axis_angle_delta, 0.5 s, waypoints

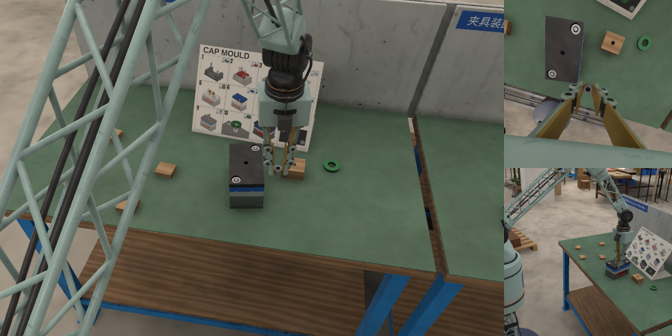R 776 -235 180, -1 -1 -100, 19 -98 1, 25. Base. Camera 11 -265 943, 69 9 -71, 15 -99 2

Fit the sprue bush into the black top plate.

position: 5.3 8.2 2.1; rotation: 0.79 -0.60 0.06 0.7; gripper: 1.9
